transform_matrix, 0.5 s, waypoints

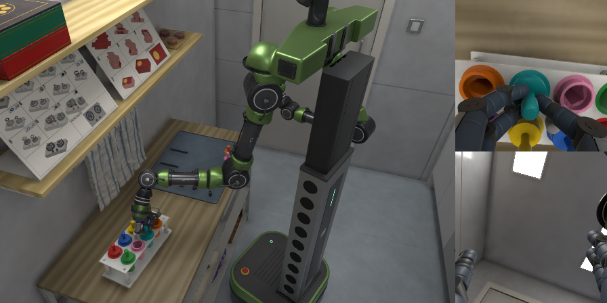R 300 -226 1351, 19 -1 98, -98 1 19, 126, tips 0 -75 146, 12 74 147, -12 74 147. L 352 591 902, -4 2 -100, -26 97 3, 1, tips 0 11 145, 12 -11 145, -12 -3 145. Base. Camera -518 1155 2122, 48 -61 -63, -78 -63 1
right matrix: 0.009 -0.981 0.192 0.300 1.000 0.007 -0.010 -0.226 0.008 0.193 0.981 1.351; gripper: 0.126; thumb: 0.000 -0.075 0.146; index: 0.012 0.074 0.147; middle: -0.012 0.074 0.147
left matrix: -0.966 -0.257 -0.035 0.352 -0.258 0.966 0.022 0.591 0.028 0.031 -0.999 0.902; gripper: 0.001; thumb: 0.000 0.011 0.145; index: 0.012 -0.011 0.145; middle: -0.012 -0.003 0.145
base: 0.000 0.000 0.000

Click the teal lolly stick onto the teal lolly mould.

right matrix: 0.009 -0.981 0.194 0.304 1.000 0.007 -0.007 -0.221 0.006 0.194 0.981 1.352
left matrix: -0.965 -0.257 -0.052 0.352 -0.257 0.966 -0.006 0.592 0.052 0.007 -0.999 0.904; gripper: 0.002; thumb: 0.000 0.012 0.145; index: 0.012 -0.012 0.146; middle: -0.012 -0.003 0.146
